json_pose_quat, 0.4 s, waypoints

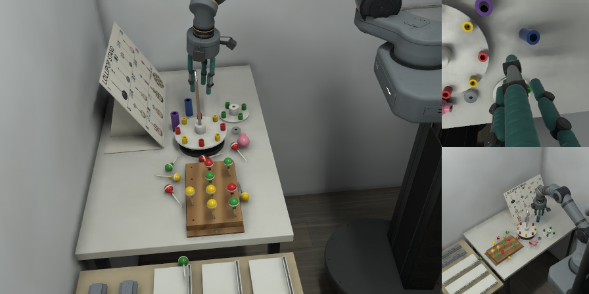R 665 -167 141, 11 -12 -99, 79 -59 16, 44. Base. Camera 512 1086 906, 6 -77 -63, -100 -4 -4
{"arm": {"position": [0.665, -0.167, 0.141], "rotation": [0.077, 0.892, 0.444, 0.023], "gripper": 0.044}, "base": [0.000, 0.000, 0.000]}

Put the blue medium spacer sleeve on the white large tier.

{"arm": {"position": [0.715, -0.205, 0.111], "rotation": [0.052, 0.878, 0.476, 0.023]}}
